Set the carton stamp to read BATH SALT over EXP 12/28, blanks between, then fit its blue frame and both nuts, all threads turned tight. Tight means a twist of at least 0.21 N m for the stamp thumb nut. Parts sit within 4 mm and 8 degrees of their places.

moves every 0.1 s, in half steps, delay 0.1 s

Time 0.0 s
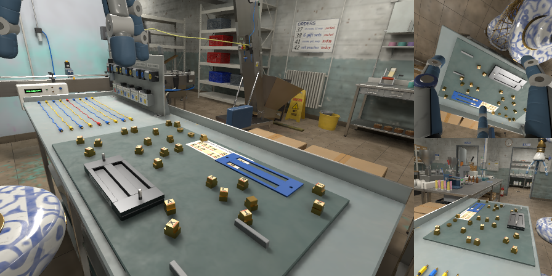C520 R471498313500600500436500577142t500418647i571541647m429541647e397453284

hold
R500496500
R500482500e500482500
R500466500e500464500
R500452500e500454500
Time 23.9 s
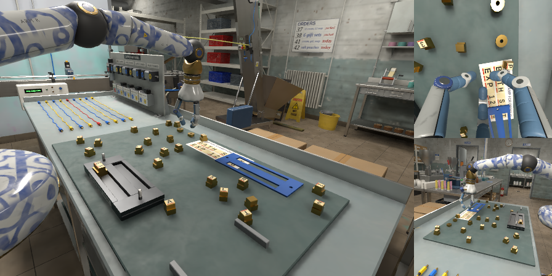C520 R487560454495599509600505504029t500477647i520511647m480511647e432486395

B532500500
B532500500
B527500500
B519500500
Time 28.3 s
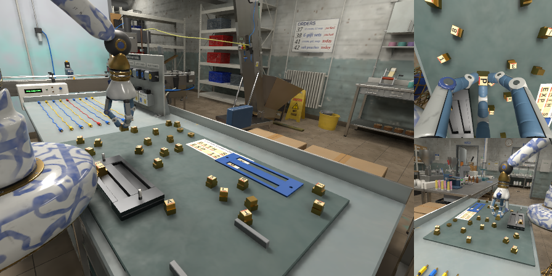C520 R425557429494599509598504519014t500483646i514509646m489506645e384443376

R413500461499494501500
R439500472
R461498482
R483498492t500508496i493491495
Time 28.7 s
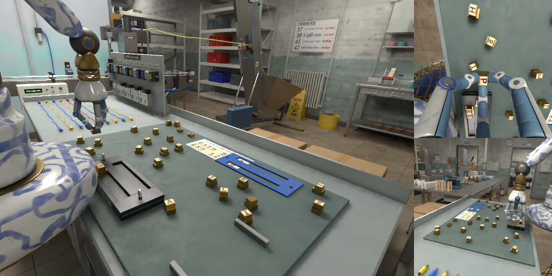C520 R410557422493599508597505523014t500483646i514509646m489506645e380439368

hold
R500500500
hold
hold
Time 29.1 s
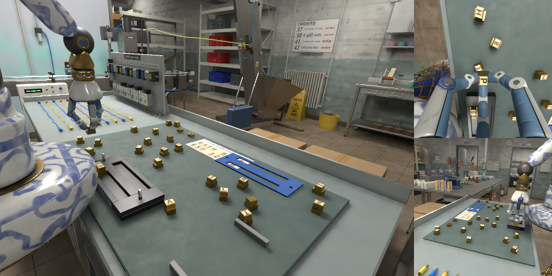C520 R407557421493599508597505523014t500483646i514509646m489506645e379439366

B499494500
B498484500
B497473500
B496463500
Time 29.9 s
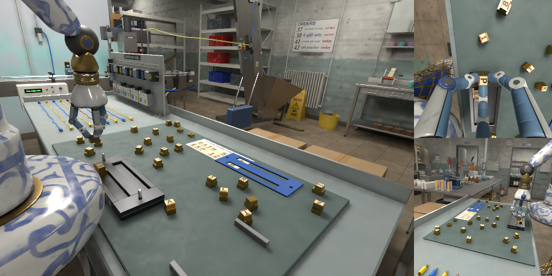C520 R422557399493599508597505523014t500483646i515509646m489506645e393439344

B494448500
B495453500
B496460501
B497470501
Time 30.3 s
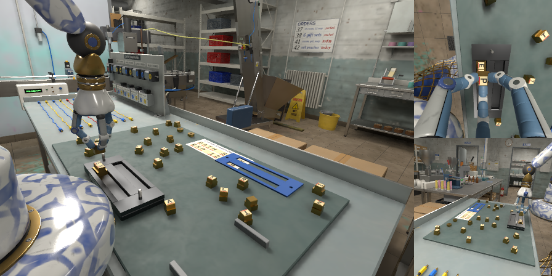C520 R432557384493599508597505523015t500483646i514509646m489506645e402439331

B498480500
hold
hold
hold
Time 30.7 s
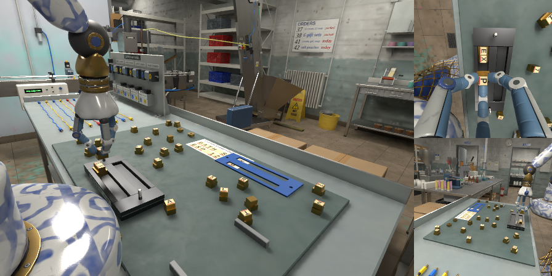C520 R436557378493599508597505523015t500483646i514509646m489506645e407439324

hold
hold
hold
hold
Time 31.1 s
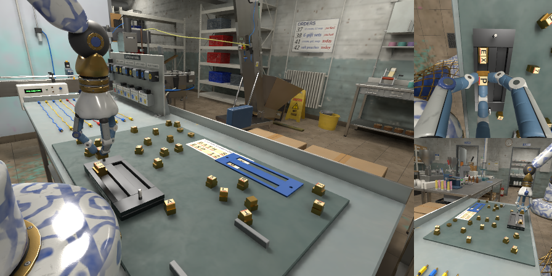C520 R436557378493599508597505523015t500483646i514509646m489506645e407439324

R500508500
R500522500
R500540500501502501500
R501552501
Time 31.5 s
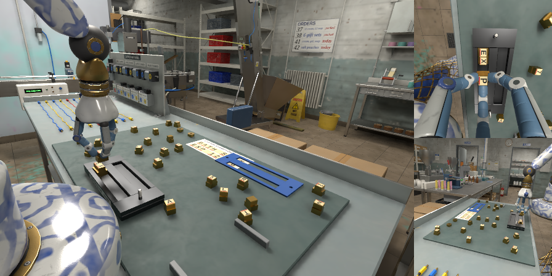C520 R435560378493599508597505523015t500483646i514509646m489506645e407440325

R501546501
R500532500
R497522500m503497498
R500520500
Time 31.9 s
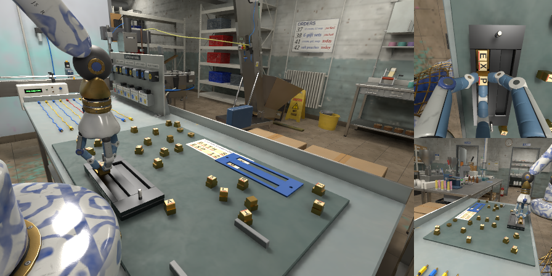C520 R435569379492599508597506522015t500483646i514508646m489506645e408444333

R499516501
R499512501
R499506501
R500504503t500507497i494493496m502498499
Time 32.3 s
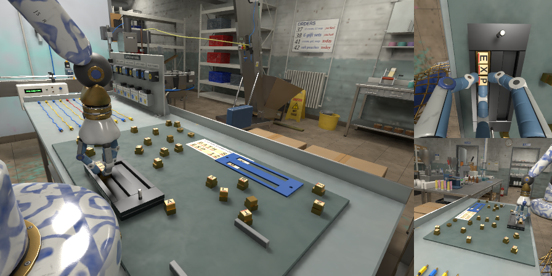C520 R435572379492599508597506522015t500483646i514508646m489506645e408446335

R500500500t500502499i498498499m501499500
R500498500t500499500i501500500m500501500
Rt500499500i501501500m499501500e493502499
Rt500498500i502501500m498501500
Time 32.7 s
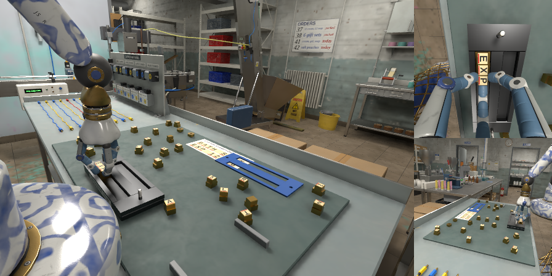C520 R435572379492599508597506522017t500482646i516510646m488507645e407446335

Rt500498500i502501500m497501500
Rt500496500i503501500m496502500
Rt500497500m496503500
R500498500i502501500m495503501
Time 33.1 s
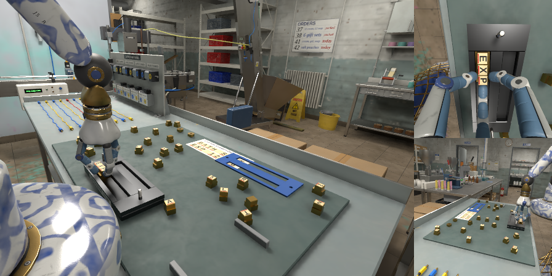C520 R435572379492599508597506522024t500478647i518511646m485508645e407446335

R501484499
R503472497m497502501
R514474494500494500500
R532482492500486500500
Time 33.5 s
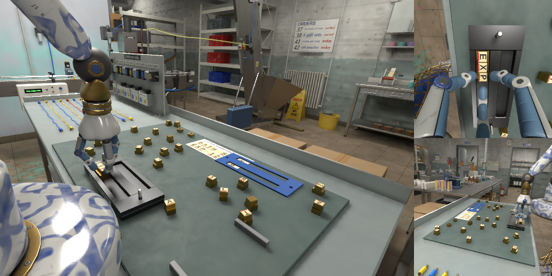C520 R436568379492599509597506524029t500477646i519511646m481511646e408444332

R563492489499476499500
R589496483499466496500
R610500478499458496500e563502533
R621500475499452499500e573506537
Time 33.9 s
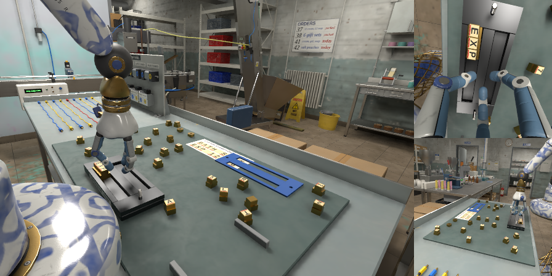C520 R453567376492599506589504545029t500477646i519511646m481511646e419442336

R628500474499450499500e578510537
R630500475499450499500
R627500475497450497500
R628500474497450497500
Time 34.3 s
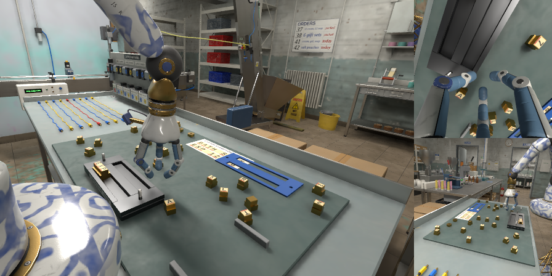C520 R479567371491600502568504573029t500477646i519511646m481511646e436445343

R630500475499448499500
R630502475500448500500e587528520
R628506474500450500500
R625508474499452499500
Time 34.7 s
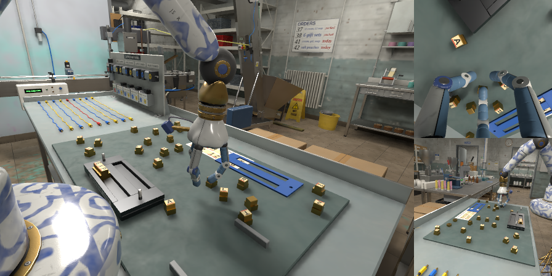C520 R506568365490599499537505593029t500477646i519511646m481511646e455451347

R616508478500456500500
R599508481500460500500
R570506485500472500500
R544504492500482500500e526518502
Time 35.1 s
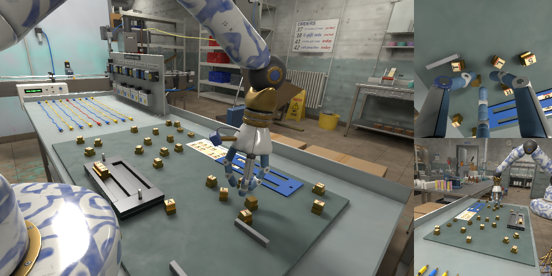C520 R527569361490599495510506599029t500477646i519511646m481511646e471458347

R520500497
hold
hold
hold
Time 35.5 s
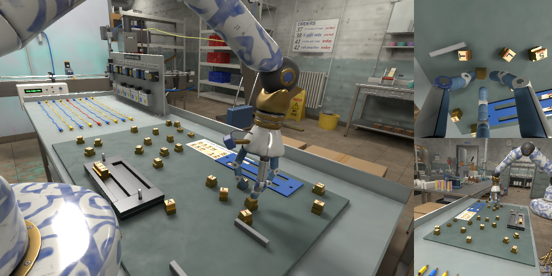C520 R530570361490599495506505600029t500477646i519511646m481511646e472459348

hold
hold
R503510497
R506522494
R504528496
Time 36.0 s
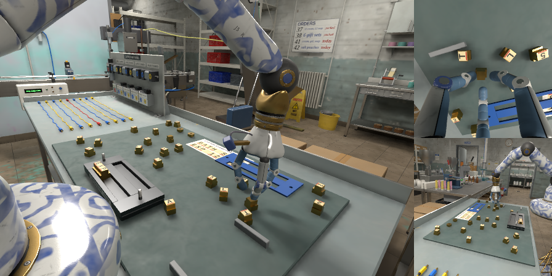C520 R530572360490599495506505600029t500477646i519511646m481511646e473460348

R501526499501500499500t500503500i498499500m501499500
R501518499t500505500i496498500m503498500
R501510499
Rt500505500i496498500m503498500
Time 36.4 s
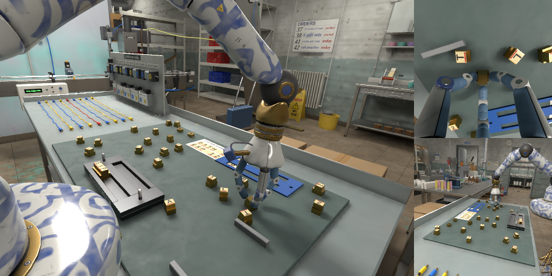C520 R531576360491599496506505600023t500481647i517510646m483510646e475462349

Rt500502500i496498500m503498500
Rt500499500i501500500m503498501
Rt500502499i499499499m501500500
R500498500t500506498i495497498m504498498
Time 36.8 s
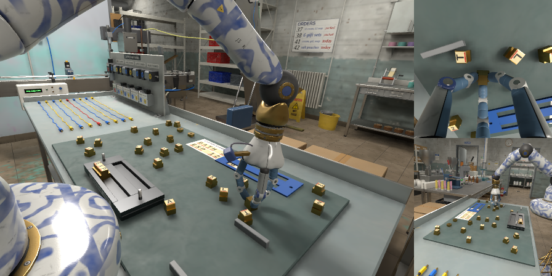C520 R531576360491599496506505600020t500482647i516509646m486508647e475462349

R499484499t500509496i491494495m507496495
R497466500t500510496i489493494m508495495
R487448502499506499500i490492494
R473440505499512499500t500507497i492492496m504498499
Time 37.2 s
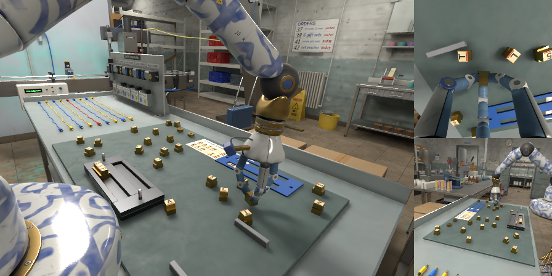C520 R530570360491600496508505600014t500484646i514510646m489506644e472458347

R445456511500522500500t500508497i491491495m505498498e445464494
R418480513500532500500e434468500
R394496517500540500500t500508496e422468500
R382498519501546499500i491490494
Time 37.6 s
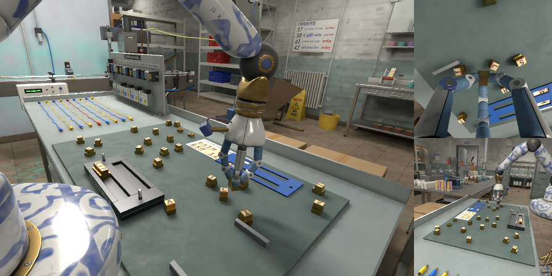C520 R514564363491600498529505596014t500484646i514510646m489506644e459450346

R374500521501550499500
R374500521500550500500
R374500521499550501500
R374500521499550501500e410482478
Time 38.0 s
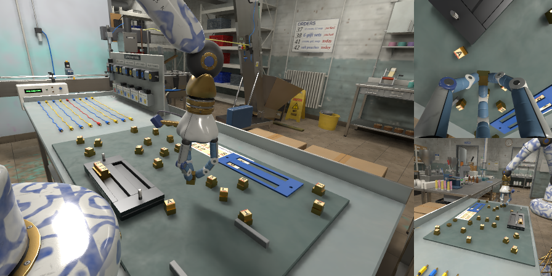C520 R488564367492600501561504579014t500484646i514510646m489506644e441444342

R374500521501550501500e412486473
R373500522501550501500e416486469
R374498521503550503500e420488465
R376498519501548504500e423494462
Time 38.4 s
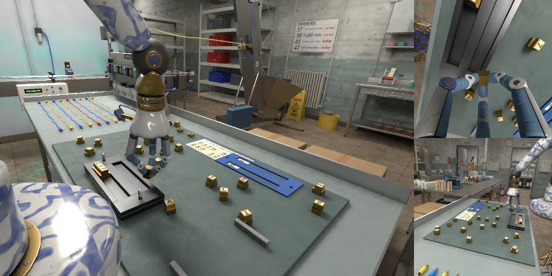C520 R462564371493600504585503553014t500484646i514510646m489506644e422441336

R386500518501544504500
R404500516500538503500
R432498513500528503500
R456498508501518501500
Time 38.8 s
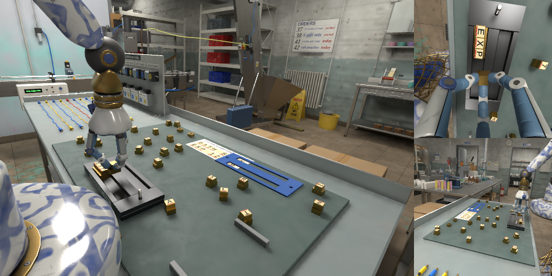C520 R443564374493600506595504530014t500484646i514509646m489506644e412441330

R480500503
R494500500i491489494
hold
hold
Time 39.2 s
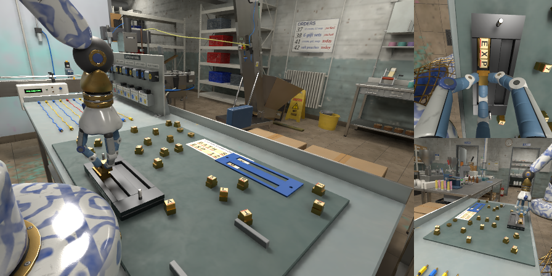C520 R439564375493600507597505525014t500484646i515509646m490506644e409441328

R500506500500500500500
R500514500500500497500
R499520501
R499522501499500499500
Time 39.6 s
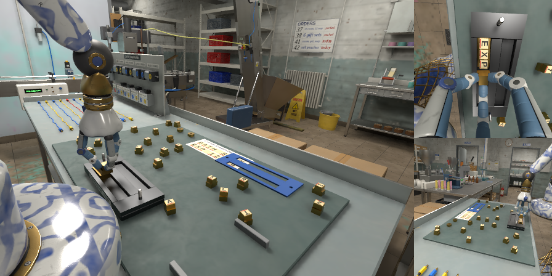C520 R439567375495600507597503525014t500484646i515509646m490506644e408443330

R500522500
R500520500
R500516500
R499512501
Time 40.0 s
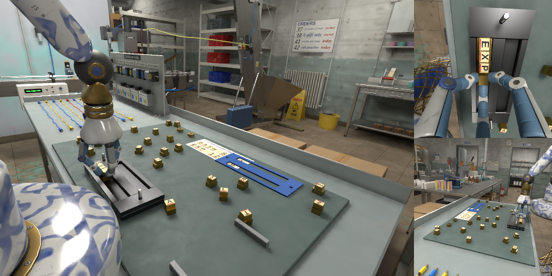C520 R438571375495600506597504525014t500484646i515509646m490506644e408445334

R497506503
R499502501t500507497i493492496m503499499
Rt500502499i498497499m501500500
Rt500499500i501500500m499500500
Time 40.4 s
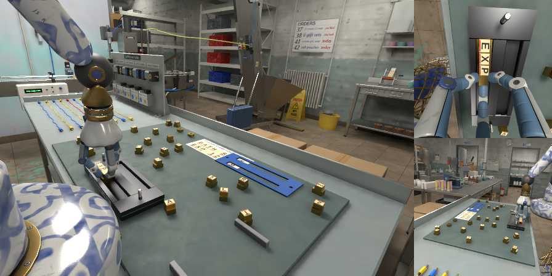C520 R438572375495600506597504525016t500483647i515509646m489506644e408446334

Rt500499500i501501500m499501500
R500500500t500498500i502501500m498501500
Rt500498500i502501500m498502500
Rt500496500i504502500m497502500
Ri503501500m497502500
Rm496502501
R500496500t500499500m496502501
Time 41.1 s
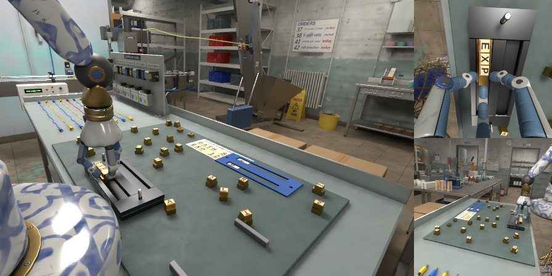C520 R438572375495600506597504525025t500478647i519512646m485509644e408446334

R500482500t500499500m496502502
R499466501e493486476
R492462511500496500500m498501501
R481468526500494500500
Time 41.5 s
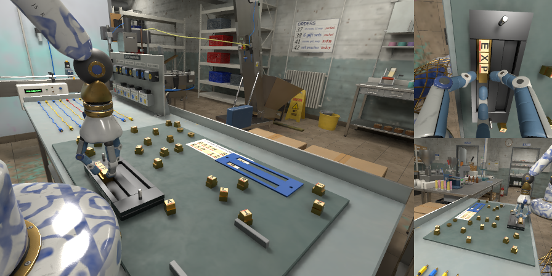C520 R438568376495600507597504525029t500477647i519511646m481511646e407443330

R463482550500488500500
R448494572500482500500m499500500
R434502589500478500500e467542529
R427506599500476503500e467552537
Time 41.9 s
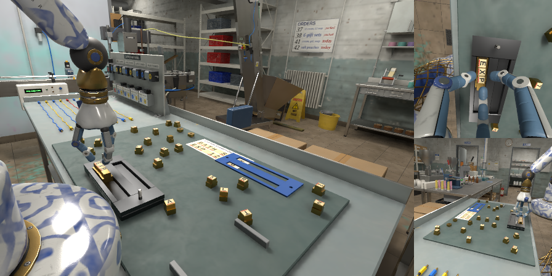C520 R429565387494600506594504534029t500477647i519511646m481511646e401448333

R423510603501476504500e472556543
R424516602503476503500e481558546
R431518592503478503500e488558544
R441518579503480503500e494554538
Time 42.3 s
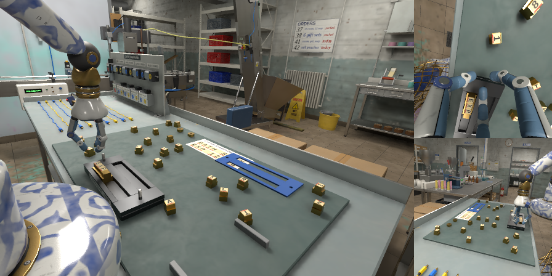C520 R413567408492600504586505550030t500477647i519511646m480511646e396461342

R459512557503486503500
R474508536503492503500
R488502516
R496502504501498501500
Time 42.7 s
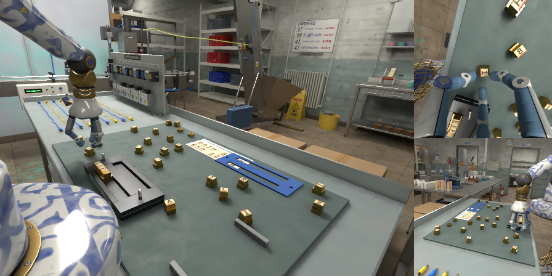C520 R405570418491599504582505557030t500477647i519511646m480511646e396467346

hold
hold
R503508500
R504518499
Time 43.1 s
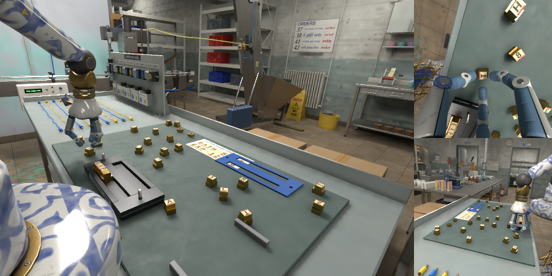C520 R405570418490599504581505558030t500477647i519511646m480511646e396467347

R504526499
R501526499t500503500i498499500m502499500
R500518500t500505500i496498500m504498500
R500510500t500505500
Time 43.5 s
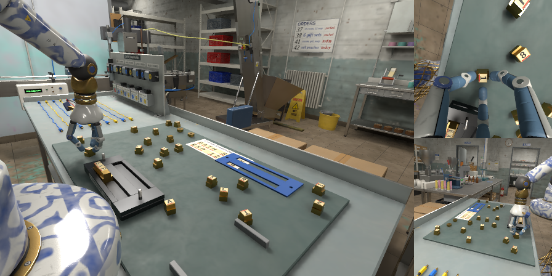C520 R406574418490599504581505558029t500478647i519511646m480511646e397469348

R500504500t500505500i496498500m504498500
Rt500504500i496497500m504498500
Rt500502499i498498499m502499499
Rt500504497i494495496m505497497
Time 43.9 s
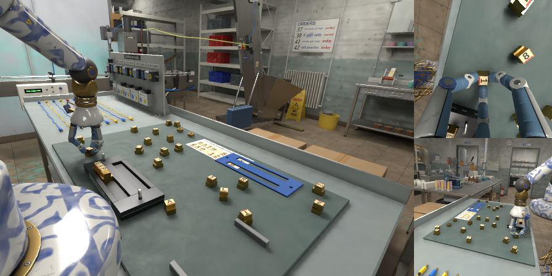C520 R406576418490599505581505558019t500483647i515510647m486508646e397470348

R500498500t500508496i490493494m508495495
R500484500t500508496
R501464499t500508496i491493495m506497497
R507442490500502500500t500505498i495494497m502499499
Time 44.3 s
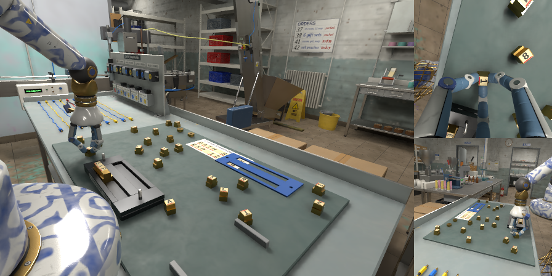C520 R406574418490599505581505558015t500484646i514510646m489506644e397468347

R514430480500504500500i494494497m503498499e501456470
R530446460500508500500t500506497i493493496m504498498e501454465
R543472441500514500500t500508496i492492495m505497497
R558490423499518501500m506497497
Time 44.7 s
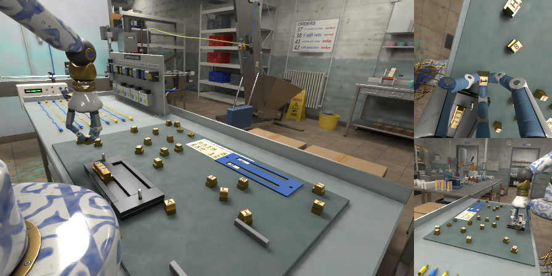C520 R410563412491599506584505554015t500484646i514510646m489507644e398458340

R568496413497520500500t500508497
R571500407499520499500e519454466
R569502408499520499500i491491495e519458466
R569504408499522499500e526460470
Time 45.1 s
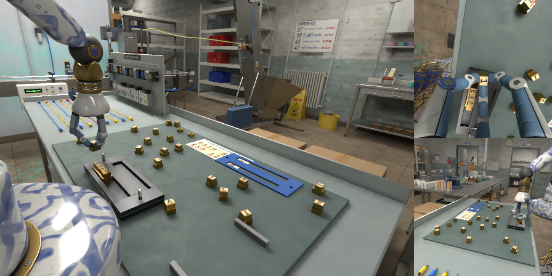C520 R424562395491599507591505542015t500484646i514509646m489507644e402447333

R571508410499522499500e532464475
R565508415499520499500e532470481
R555508425497516500500e531476485
R539506448497512500500e522486491
